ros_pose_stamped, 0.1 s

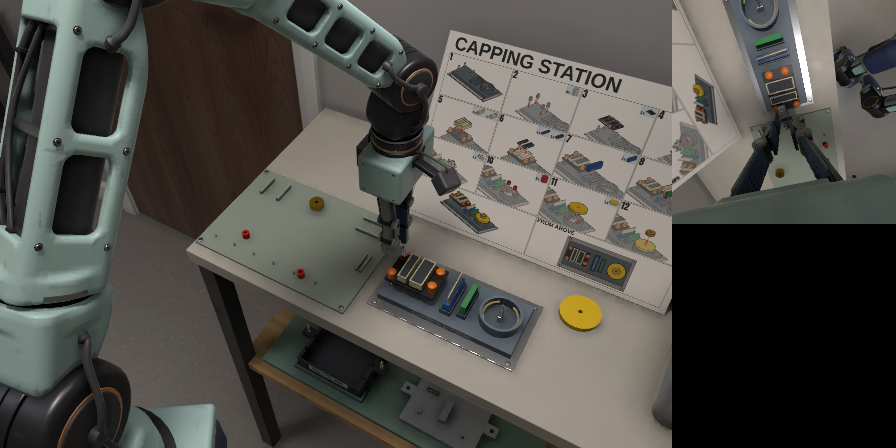R 382 -326 90, 1 0 -100, -82 57 -1, 16. Base. Camera -205 -255 775, 67 1 -74, -5 -100 -6
pose: {position: {x: 0.3819, y: -0.3263, z: 0.0896}, orientation: {x: -0.464, y: 0.886, z: -0.001, w: 0.004}}
gripper: {position: 0.0162}
base: {forward: 0.0000, left: 0.0000, turn_left: 0.000}

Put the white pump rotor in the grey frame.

pose: {position: {x: 0.3515, y: -0.3673, z: 0.0896}, orientation: {x: -0.464, y: 0.886, z: -0.003, w: 0.003}}
gripper: {position: 0.0095}
base: {forward: 0.0001, left: 0.0000, turn_left: 0.000}
